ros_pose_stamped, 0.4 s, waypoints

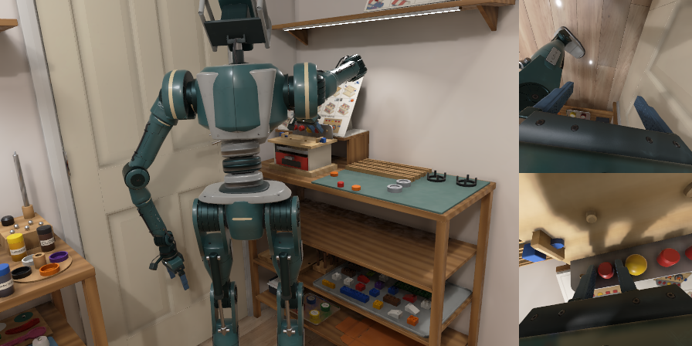R 559 -258 1040, 53 -47 -71, 67 74 0, 35. L 130 327 514, 14 -14 -98, 72 70 0, 110. Base. Camera -1325 -215 1387, 95 12 -28, 11 -99 -6
right_pose: {position: {x: 0.5589, y: -0.2577, z: 1.0403}, orientation: {x: 0.332, y: 0.863, z: -0.135, w: 0.358}}
right_gripper: {position: 0.0350}
left_pose: {position: {x: 0.1304, y: 0.3274, z: 0.5137}, orientation: {x: 0.387, y: 0.917, z: -0.038, w: 0.092}}
left_gripper: {position: 0.1100}
base: {forward: 0.0000, left: 0.0000, turn_left: 0.000}

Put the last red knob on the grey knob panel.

right_pose: {position: {x: 0.5399, y: -0.2471, z: 1.0580}, orientation: {x: 0.329, y: 0.868, z: -0.137, w: 0.346}}
right_gripper: {position: 0.0380}
base: {forward: -0.0001, left: 0.0001, turn_left: 0.000}
